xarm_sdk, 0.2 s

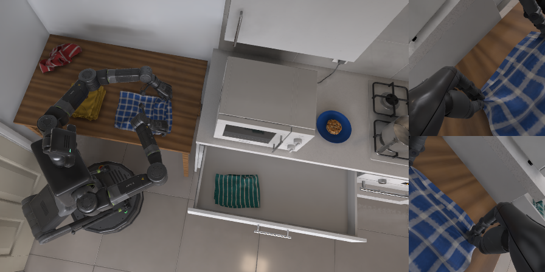R 546 6 821, -2 1 -100, 92 -40 -2, 0, tips 18 42 124, 22 50 126, 9 52 127, -13 47 122, -27 49 109. L 664 167 821, 0 0 -100, -61 79 0, 0, tips 14 -41 124, 22 -53 126, 5 -52 125, -12 -47 121, -28 -49 110. Base. Camera 352 -601 2441, 22 26 -94, 84 -54 5
right.set_servo_cartesian([546.0, 6.2, 820.7, -179.0, -0.1, 66.6])
right.set_gripper_position(0)
right.move_thumb(18.5, 42.1, 124.5)
right.move_index(22.2, 50.0, 125.6)
right.move_middle(8.7, 52.3, 126.6)
right.move_ring(-12.8, 46.8, 122.0)
right.move_little(-27.4, 48.6, 109.2)
left.set_servo_cartesian([664.2, 167.0, 820.6, -179.8, 0.0, -142.2])
left.set_gripper_position(0)
left.move_thumb(14.1, -41.3, 124.5)
left.move_index(21.6, -52.5, 126.3)
left.move_middle(5.5, -51.6, 125.4)
left.move_ring(-12.3, -47.0, 121.3)
left.move_little(-27.8, -48.6, 109.5)
base.move(0.0, 0.0, 0.0)

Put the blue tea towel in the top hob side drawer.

right.set_servo_cartesian([544.8, 7.9, 837.5, -178.9, 0.0, 66.7])
right.move_thumb(20.4, 78.6, 103.8)
right.move_index(18.3, 29.5, 115.3)
right.move_middle(4.6, 38.5, 118.9)
right.move_ring(-12.0, 47.5, 121.9)
right.move_little(-27.5, 48.5, 109.2)
left.set_servo_cartesian([662.2, 167.7, 838.1, -179.8, 0.0, -142.3])
left.move_thumb(20.6, -78.7, 103.4)
left.move_index(18.7, -28.7, 115.0)
left.move_middle(4.9, -40.4, 119.9)
left.move_ring(-12.3, -46.9, 121.3)
base.move(0.1, 0.1, 0.0)
